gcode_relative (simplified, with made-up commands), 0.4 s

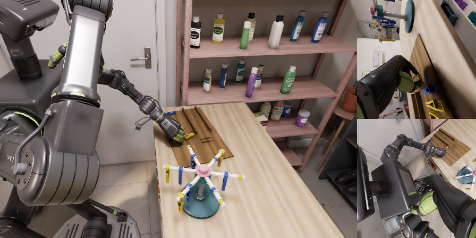R 174 -92 526, -82 1 -57, 42 68 -60, 49, tips 15 15 124, 21 79 125, 4 79 125, -12 80 122, -27 82 110. L 477 211 38, 58 31 -76, -46 89 0, 6, tips 15 -32 124, 15 -62 125, 6 -44 69, -10 -40 61, -21 -40 55. Base. Camera 437 -623 759, 3 81 -59, 100 -2 2

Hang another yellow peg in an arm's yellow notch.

T1 G91 G1 X-0.1 Y0.4 Z0.0 A0.0 B0.0 C0.0 S49.6
T2 G91 G1 X-28.2 Y21.3 Z62.4 A-11.9 B16.8 C11.4 S0.0
T2 M100 (thumb) 0.0 2.5 1.1
T2 M100 (index) 0.1 -3.3 1.0
T2 M100 (middle) 0.1 -0.2 -2.5
T2 M100 (ring) -0.9 -1.0 -2.3
T2 M100 (little) -1.5 -0.9 -0.9
